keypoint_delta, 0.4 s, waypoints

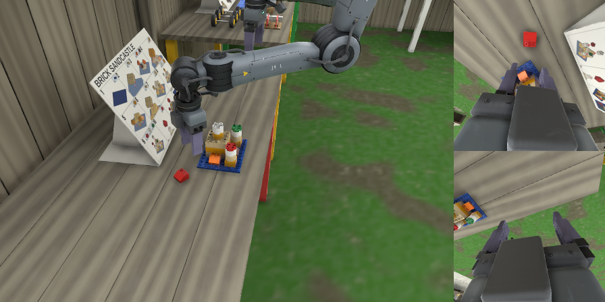R 91 430 1132, 0 100 0, 37 0 93, 94. L -97 564 745, 0 100 0, -56 0 83, 48. Base. Camera 660, 0 62 79, 100 0 0

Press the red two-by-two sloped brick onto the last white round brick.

R500500500501500500501500500 L467552468492500493507501505 B500500500
